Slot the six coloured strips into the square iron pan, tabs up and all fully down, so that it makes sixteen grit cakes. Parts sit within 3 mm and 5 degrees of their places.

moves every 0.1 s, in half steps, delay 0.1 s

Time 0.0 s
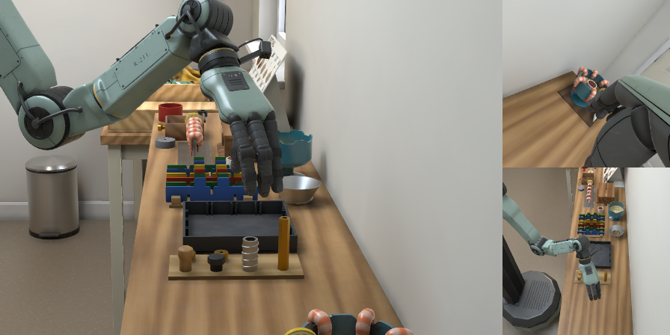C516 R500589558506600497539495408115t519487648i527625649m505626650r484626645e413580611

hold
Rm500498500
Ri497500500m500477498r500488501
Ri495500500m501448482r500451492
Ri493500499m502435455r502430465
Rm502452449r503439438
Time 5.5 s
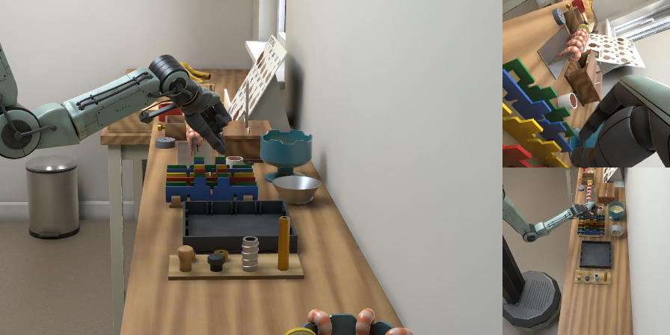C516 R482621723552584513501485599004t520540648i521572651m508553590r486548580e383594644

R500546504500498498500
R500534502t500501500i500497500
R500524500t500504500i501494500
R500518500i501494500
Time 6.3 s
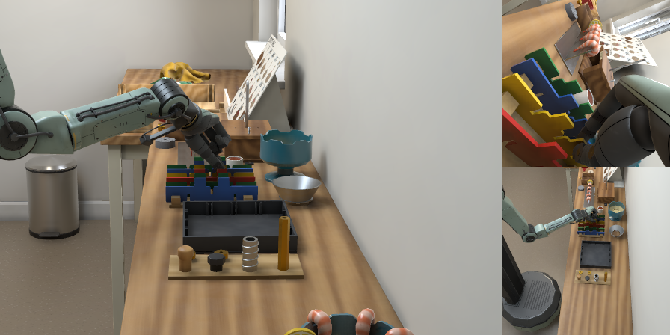C516 R482632723553584513500485599000t520544649i522564651m508553590r486548580e382595643

Rt500505498i501493498m500500498r500500498
R500498500t501510496i502488496m500499496r500500496
R500492500t501512496i502487496
R500484500m500500496r500500496
R500474500m500500496r500500497
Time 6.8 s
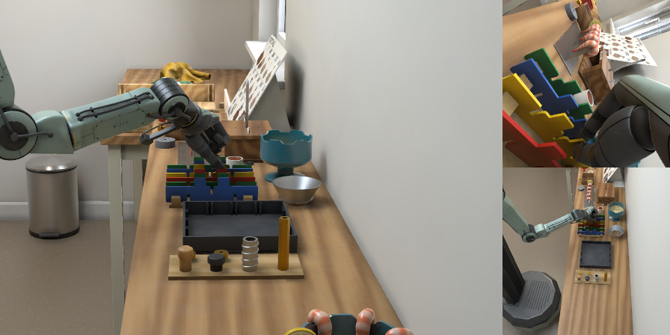C516 R482632723553584513500485599000t520545648i523563650m508552587r486548577e382595643

R500462500m500500496r500500497
R500446500m500500496r500501497
R500438500
R500444500t502512496m500500496r500501497
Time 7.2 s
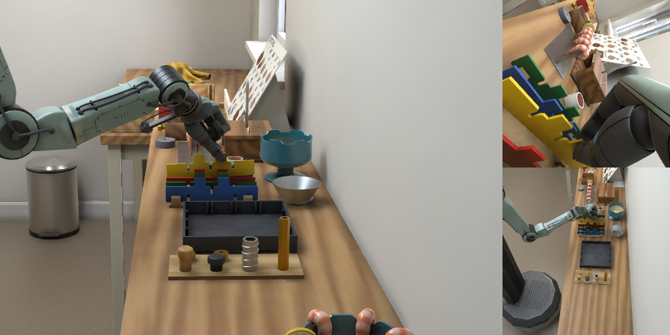C516 R482621723553584513500485599000t519544648i523562650m508552581r486549572e383594644

R500458500
R500478500m500500497r500501497
hold
Rm500501498r500501498
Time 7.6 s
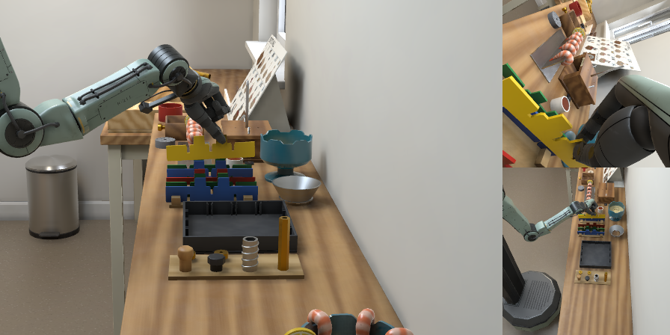C516 R482614723553584513500485599000t520545648i523562650m508552578r486550569e385594645

hold
R502498498
R501490494
R503484488500502500500
R505482469500508500500
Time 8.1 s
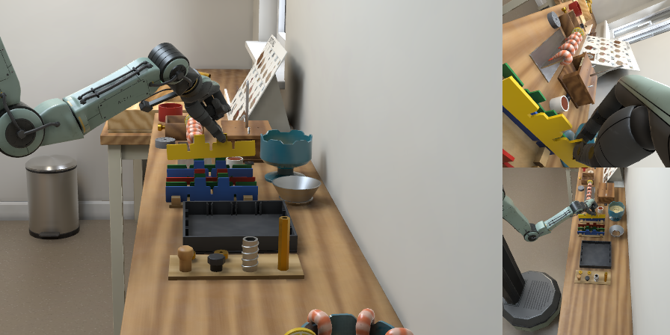C516 R482613723553584513500485599000t520545648i523562650m508553576r486551568e385594645

R507482451500514502500
R508488441500524502500
R508494441500534502500
R507496447500538500500
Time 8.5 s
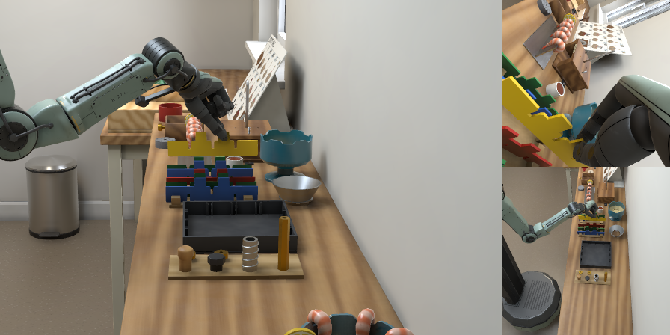C516 R484610711553584506514484598000t520545648i523562650m508553576r486551568e382594642

R507498453500538500500
R509500453500538500500
R509500449500540500500
R509500449500540500500
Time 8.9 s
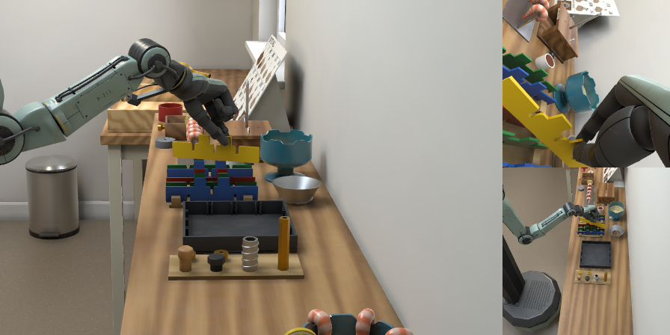C516 R486610700552585491542484589000t520545648i523562650m508553576r486551568e377596639

R509500447500538500500
R509502447500538500500
R511502447500538500500
R511502445500538500500
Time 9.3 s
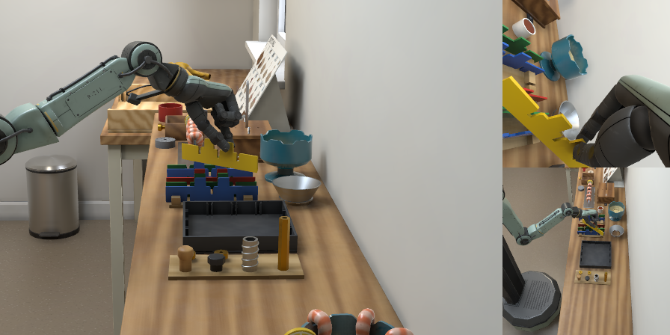C516 R487610687547585477566483573000t520545648i523562650m508553576r486551568e374597638

R511502445500540500500
R511502445500540500500
R511502447500538498500
R511504447500538500500
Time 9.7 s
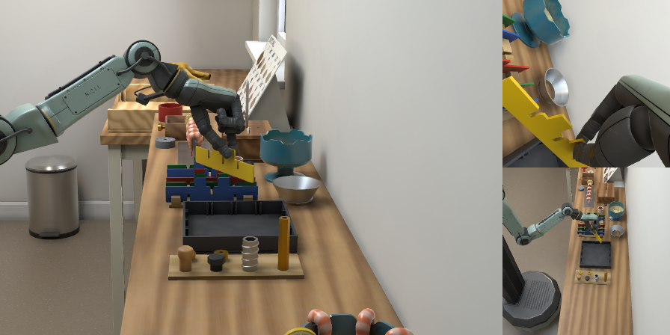C516 R489610675538586466584483551000t520545648i523562650m508553576r486551568e373597638

R511504449500538500500
R511504451500538500500
R511506451500540500500
R513508446498538500500
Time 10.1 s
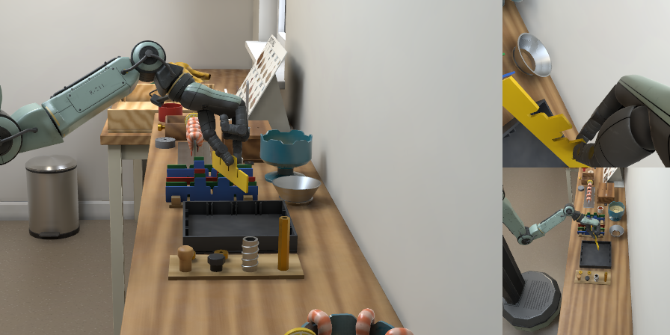C516 R491611663527586457595482524000t520545648i523562650m508553576r486551568e376596639

R513508444498536500500
R512514442500528500500
R511520445500518500500t503513496i501490496m500501500r500501499
R506520461500510500500
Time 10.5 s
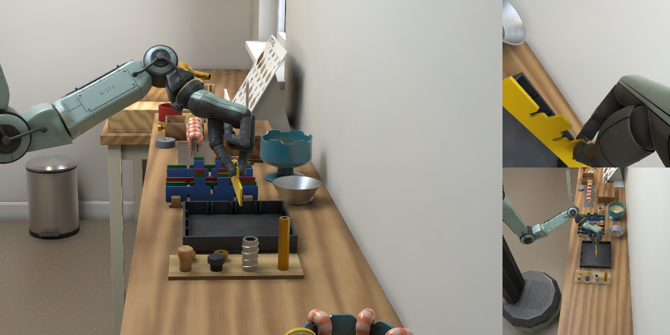C516 R494614650516586452598482501000t520545648i523562650m508553576r486551568e380595640

R502518480
R499512494
hold
hold
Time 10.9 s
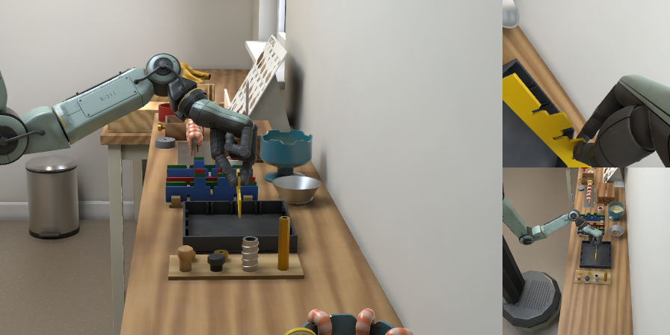C516 R494617646515586451598482498000t520545648i522563650m508554576r486552567e379596639

hold
R500504496498498498500
R499508492498496498500
R499516490500496500500
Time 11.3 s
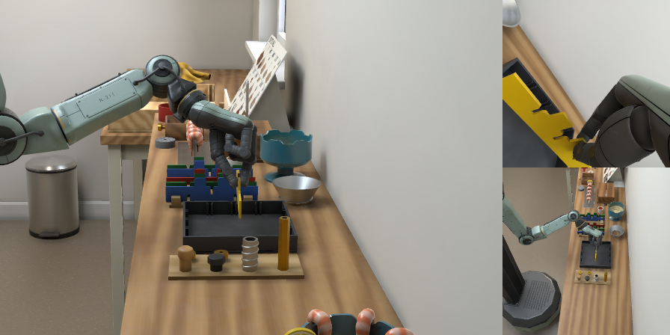C516 R494618645516585450598481500000t520545648i522563650m508554576r486552567e378596638

R499522490500496500500
R499524494
R498524496500498500500
R500522498
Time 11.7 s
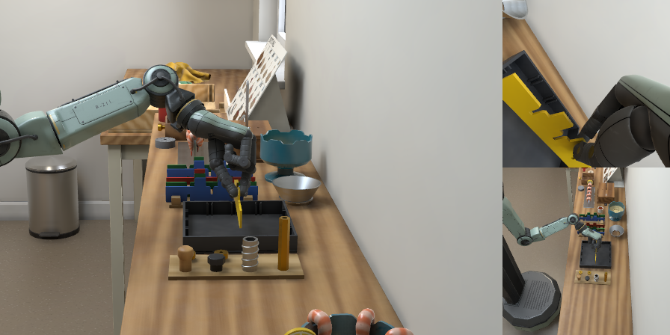C516 R494623644517585451598482502000t520545648i522563650m508554576r486552567e376596637

R500520500
R500522500
R500524500
R500526500
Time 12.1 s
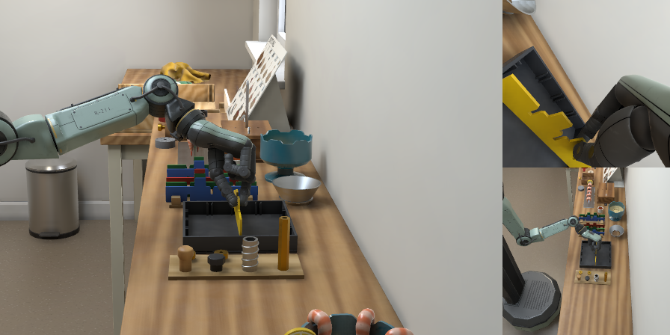C516 R494628644517585451598482502000t520545648i522563650m508554576r486552567e375597636

R500524502
R498518502
R498514500
hold
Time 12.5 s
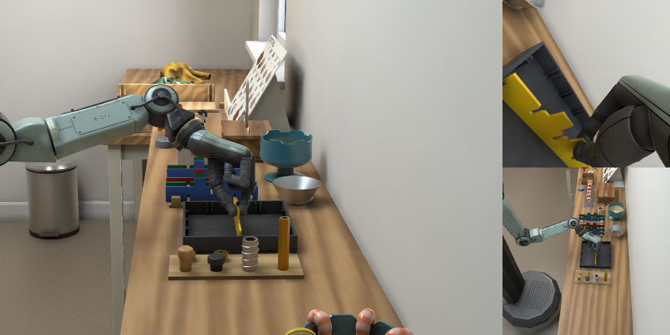C516 R494632644517585451598482502000t520545648i522563650m508554576r486552567e374597636

hold
Rt502509497i501491497
Rt501503499i501497499
Rt500499500i500501500
hold
Rt500499500i500501500
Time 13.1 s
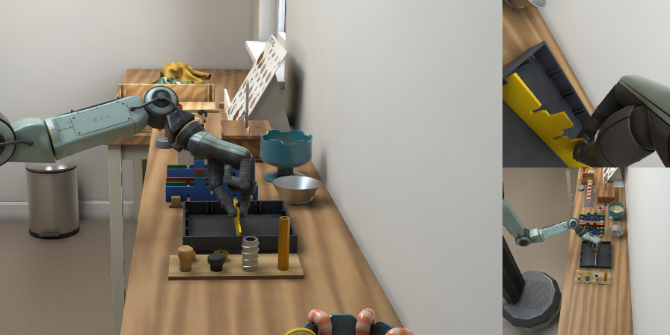C516 R494633644517585451598482502000t520545648i522564651m508554576r486552567e374597636

Rt500499500
Rt500497500i499503500
Rt500494500i499508499m500499503r500499504
Rt500495500m500499504r500497507
Rt500498500i499505500m500499509r500497509
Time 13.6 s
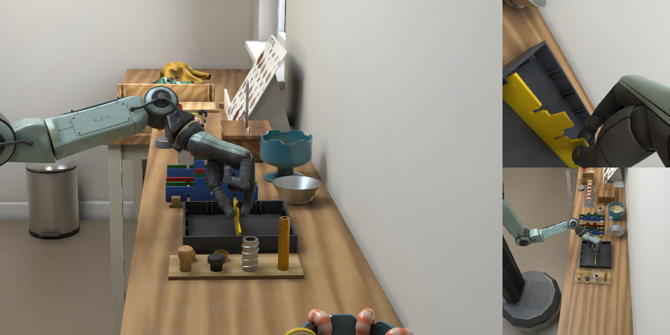C516 R494633644517585451598482502002t519540648i522569650m508554578r486551569e374597636

R500498500m500499505r500498508
R500490502t500502500m500500503
R499480506m500500503r500500503
R496470522500494500500
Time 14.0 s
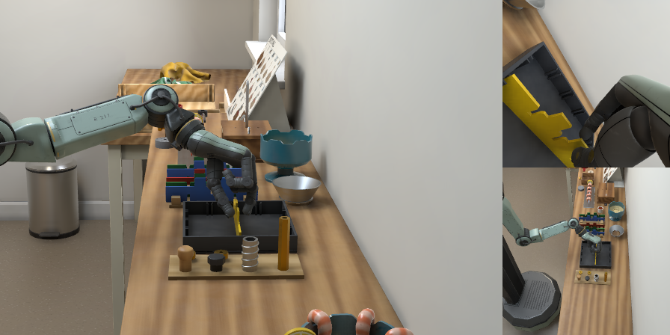C516 R493631645517585451598481502004t519540648i521573650m508553584r486548578e374597636

R492468541498486500500
R491472549498476500500m500500503
R489480547500468500500
R490486543500464500500
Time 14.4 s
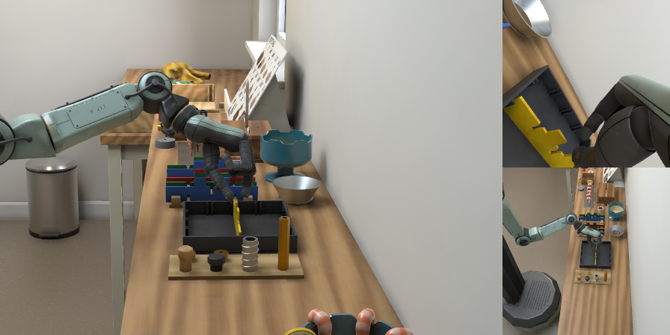C516 R492625653524585453597482516003t519540648i521573650m508552588r486548579e373597637

R490490539500464500500m500500501
R490490539500462500500
R490492539500462500500
R492492541500462500500
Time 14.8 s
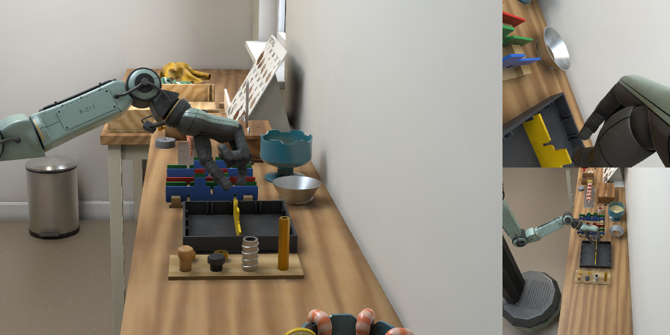C516 R490623663536585461589482542003t519540648i521573650m508552589r486548579e369597634

R492492541500462502500
R490494543500462502500
R490494543500462500500
R492494543500462500500
